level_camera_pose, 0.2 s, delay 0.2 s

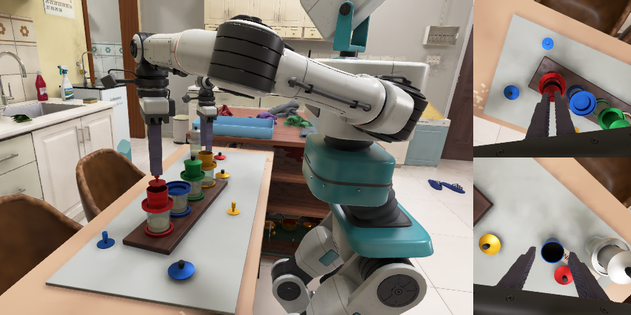R -111 353 1170, 0 100 0, -37 0 93, 65. L -175 252 637, 0 100 0, -37 0 93, 10. Base. Camera 439, 1 32 95, 100 -4 0
R472588543500600500463500593065 L456563409500600500463500593010 B500500500

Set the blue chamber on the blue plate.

R472589543500600500463500593065 L456564409500600500463500593008
